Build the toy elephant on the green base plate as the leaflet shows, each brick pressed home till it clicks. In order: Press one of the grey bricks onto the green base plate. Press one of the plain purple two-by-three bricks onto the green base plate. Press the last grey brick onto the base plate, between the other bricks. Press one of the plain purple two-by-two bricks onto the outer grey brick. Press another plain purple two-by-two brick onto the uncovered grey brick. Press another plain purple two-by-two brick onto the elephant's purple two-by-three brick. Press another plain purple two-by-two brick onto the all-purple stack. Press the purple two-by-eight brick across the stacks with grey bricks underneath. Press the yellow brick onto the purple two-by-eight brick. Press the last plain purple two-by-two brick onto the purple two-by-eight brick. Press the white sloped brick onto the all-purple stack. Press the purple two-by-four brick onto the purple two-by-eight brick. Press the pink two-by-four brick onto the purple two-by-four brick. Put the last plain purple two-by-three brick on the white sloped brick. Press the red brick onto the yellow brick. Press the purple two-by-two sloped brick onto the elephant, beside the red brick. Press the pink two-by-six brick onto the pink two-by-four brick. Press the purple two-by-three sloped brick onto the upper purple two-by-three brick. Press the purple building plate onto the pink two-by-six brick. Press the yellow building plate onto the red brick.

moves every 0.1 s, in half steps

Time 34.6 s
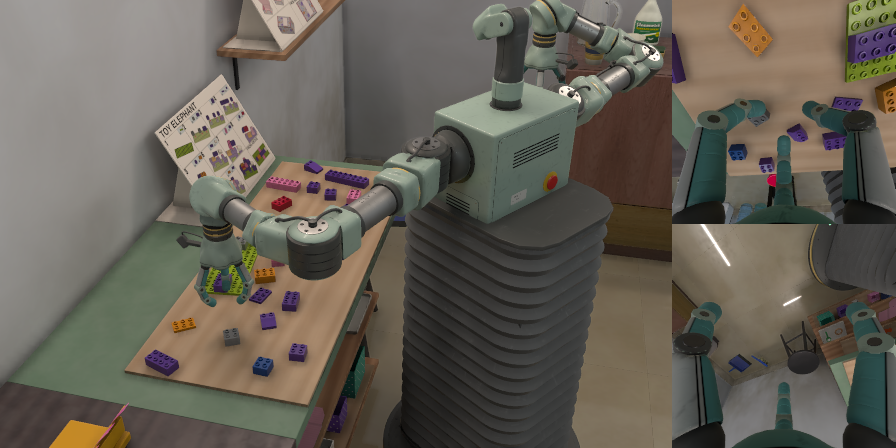C532 R631705745500600500404500471142t500418647i571541647m429541647e692678730 L434743574500600499485501599049t500532646i529484647m471483647e484683529

L519516417502480501500e561506459
L512524444502488499500e537508476
L507524473500494500500e516512491
L503520489e507510496
Le500502500
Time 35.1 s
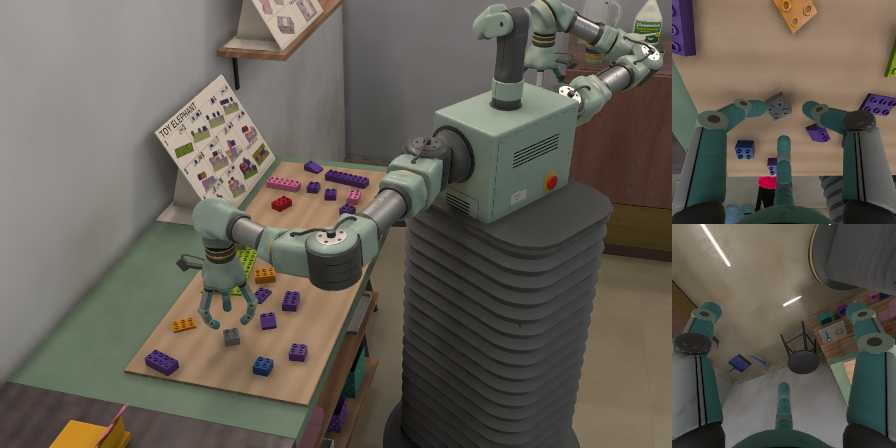C532 R631705745500600500404500471142t500418647i571541647m429541647e691678731 L435747565500600500477500597049t500532646i529484647m471483647e492685523

hold
hold
L502498499
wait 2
L503506495
L504514493
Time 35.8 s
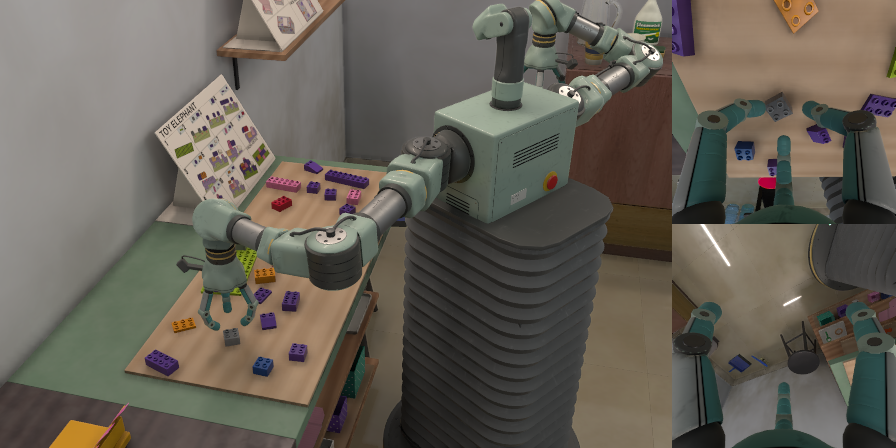C532 R631705745500600500404500471142t500418647i571541647m429541647e692678731 L436748564500600500477500597049t500532646i529484647m471483647e492685523

L504524493
L503528497
L502530499
L502528499
L502520499
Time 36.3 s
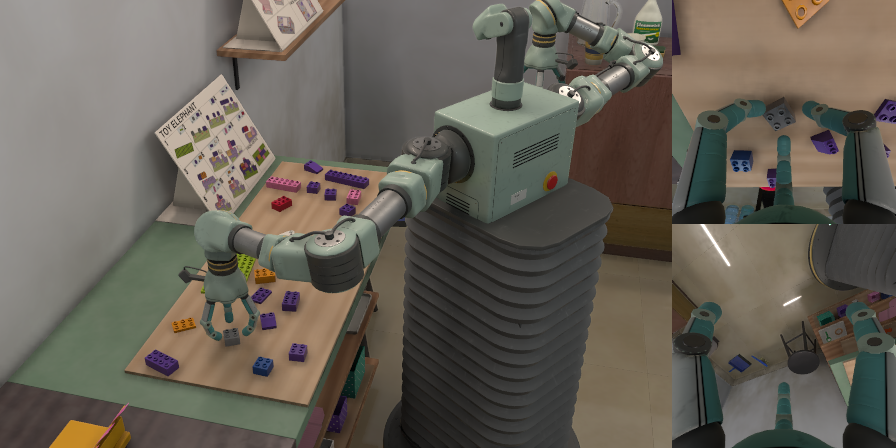C532 R631705745500600500404500471142t500418647i571541647m429541647e692678731 L436755564500600500477500597049t500532646i529484647m471483647e492686523

L500510500
hold
hold
hold
Lt500492500i493504500m507504500
Lt500489500i489506500m510506500
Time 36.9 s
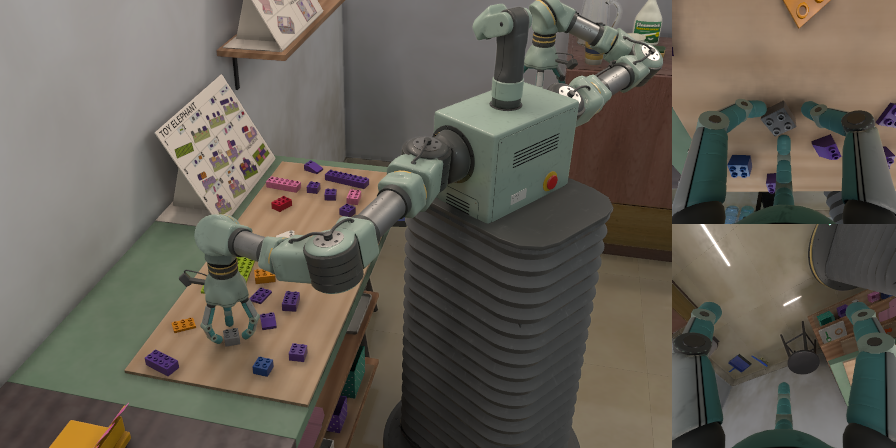C532 R631705745500600500404500471142t500418647i571541647m429541647e692678731 L436756564500600500477500597043t500529646i526486647m474485647e492687523

Lt500489500i489506500m511506500
Lt500497500i497501499m503502499
Lt500499499i495502497m505503497
Lt500495497i488506494m512506494
Lt500489494i482509490m518509490
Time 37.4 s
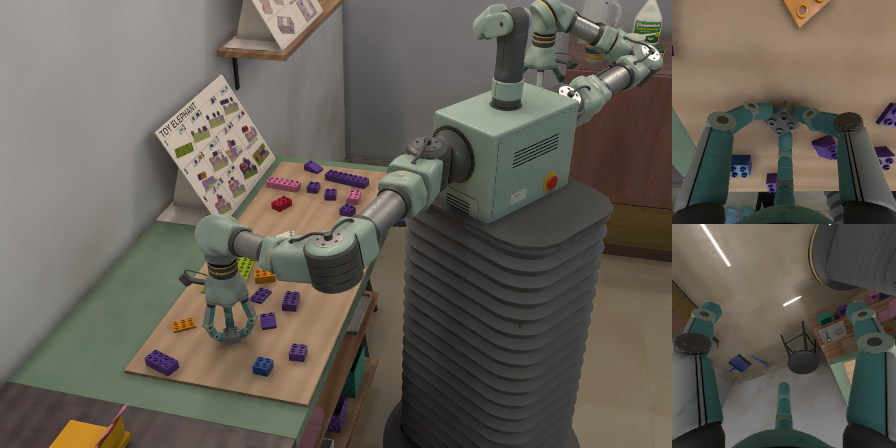C532 R631705745500600500404500471142t500418647i571541647m429541647e692678731 L436756564500600500477500597029t500520645i521490646m478490646e492687523

Li482508491m518508491
hold
Lt500493497
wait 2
L502482499500502500500t500486493i474511485m526511485
L502464506t500482490i469514480m531514480e498494501
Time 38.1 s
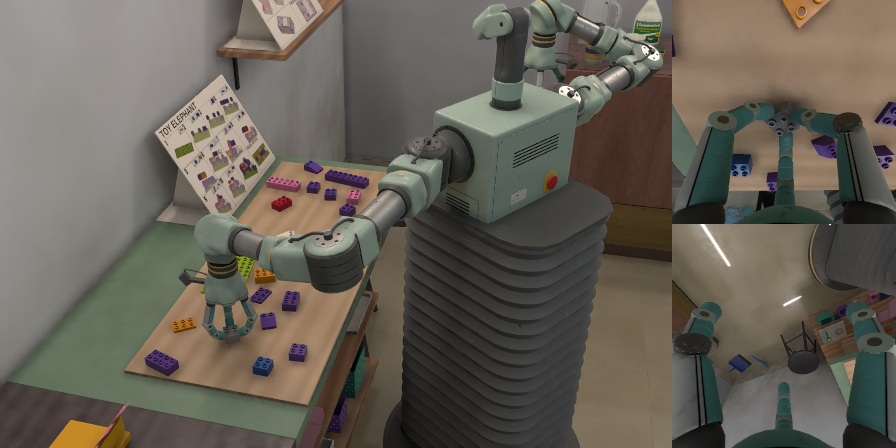C532 R631705745500600500404500471142t500418647i571541647m429541647e692678731 L436755564500600500478500598026t500518644i521491645m479491645e492686523

L497448532500506500500t500482490e484492509
L493444567500512500500i469514480m531514480e461492524
L489450608500518500500e434492545
L487458638502522499500
L483470653502524499500
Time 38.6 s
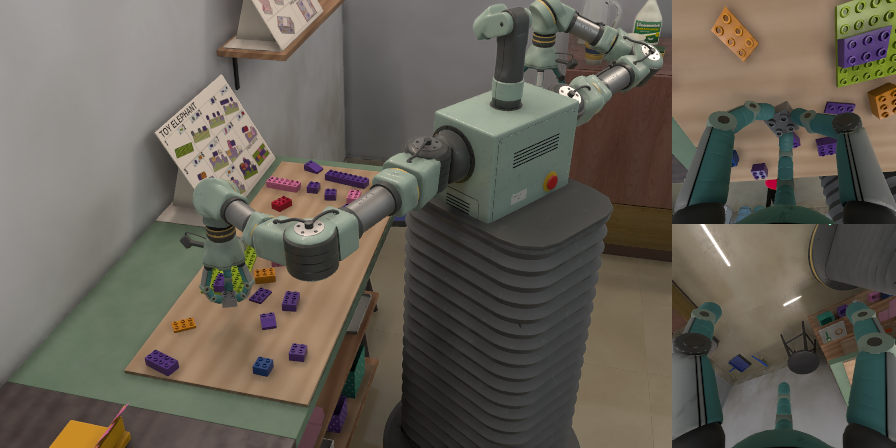C532 R631705745500600500404500471142t500418647i571541647m429541647e691678731 L433745584500600500489500599025t500517643i520491645m479491645e482685530

L483480660502526499500
L485492659500526500500
L486500655501526502500
L488510639502524501500
L488518619502520501500
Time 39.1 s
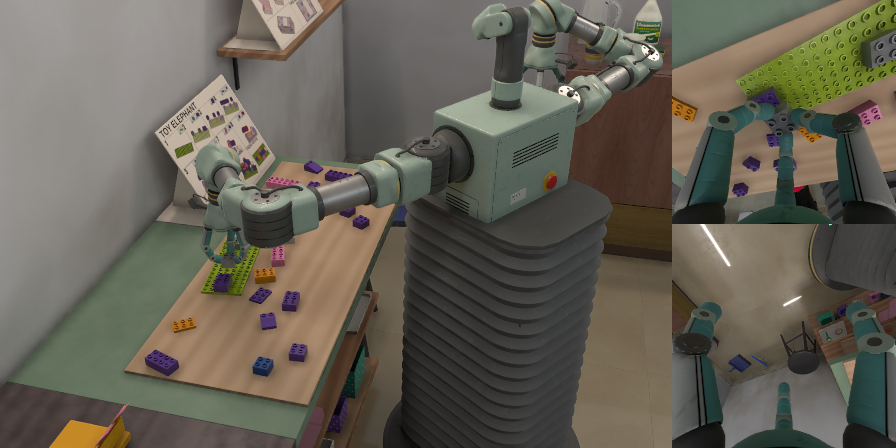C532 R631705745500600500404500471142t500418647i571541647m429541647e692678730 L429745618500600501509499600025t500517643i520491645m479491645e462682553

L492528584502514499500
L495532554
L499528523
L500520508501502502500i468513480m532513480
L502510499
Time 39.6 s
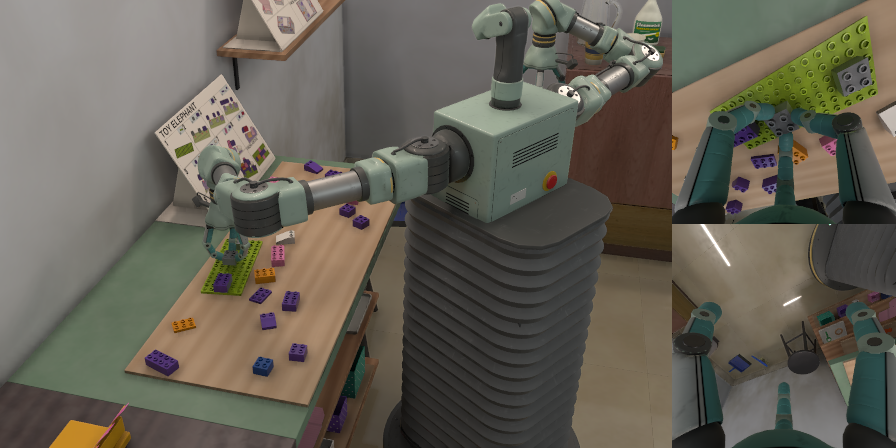C532 R631705745500600500404500471142t500418647i571541647m429541647e692678730 L428751628500600501514499599025t500517643i520491645m479491645e456683563

hold
hold
hold
L499502498496500501500
L499508498490502501500
L500510500486502502500
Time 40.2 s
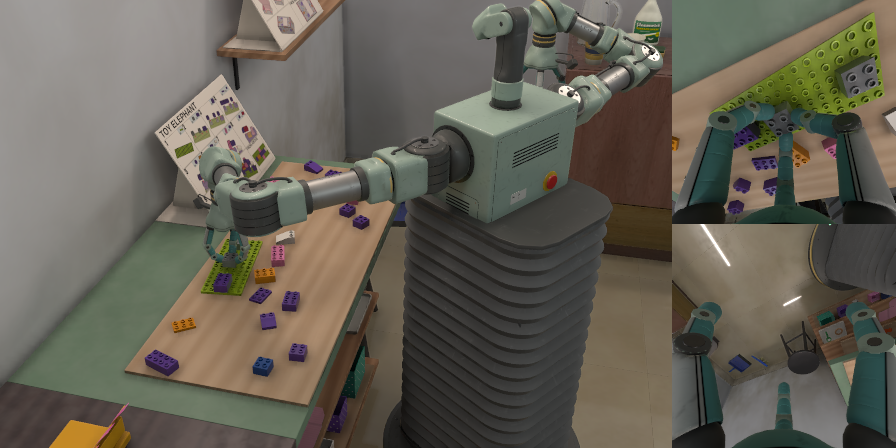C532 R631705745500600500404500471142t500418647i571541647m429541647e692678730 L428752628499600497515503599025t500517643i520491645m479491645e455683564

L500510500488502502500
L502508499
L503508497
L501506496
Lt500484491i467512479m533512479
